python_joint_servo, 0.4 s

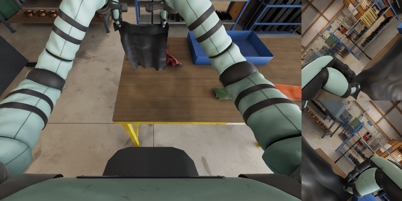R joints 73 21 -28 86 60 -114 81, 620 -51 311, 24 4 -97, 97 2 24, 0, tips 13 32 104, 17 44 105, 4 45 105. L joints 67 30 -22 92 65 -112 75, 620 130 311, 24 -5 -97, -97 3 -24, 1, tips 13 -33 103, 17 -45 104, 4 -47 105. Torso joints 303. Base. Head 0 55. Camera 101 0 556, 51 0 -86, 0 -100 0
right.servo_j([1.275, 0.371, -0.486, 1.505, 1.041, -1.987, 1.416])
right.gripper.move(0.000)
right.move_thumb(0.013, 0.032, 0.104)
right.move_index(0.017, 0.044, 0.105)
right.move_middle(0.004, 0.045, 0.105)
left.servo_j([1.172, 0.529, -0.391, 1.613, 1.127, -1.959, 1.306])
left.gripper.move(0.001)
left.move_thumb(0.013, -0.033, 0.103)
left.move_index(0.017, -0.045, 0.104)
left.move_middle(0.004, -0.047, 0.105)
torso.move(0.303)
base.move(0.000, 0.000, 0.000)
head.move(0.000, 0.959)

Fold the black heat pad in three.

right.servo_j([1.337, 0.365, -0.488, 1.394, 1.005, -1.896, 1.343])
right.move_thumb(0.014, 0.046, 0.099)
right.move_index(0.017, 0.036, 0.102)
right.move_middle(0.004, 0.041, 0.103)
left.servo_j([1.227, 0.524, -0.389, 1.510, 1.092, -1.881, 1.229])
left.gripper.move(0.000)
left.move_thumb(0.014, -0.043, 0.099)
left.move_index(0.017, -0.038, 0.101)
left.move_middle(0.004, -0.043, 0.103)
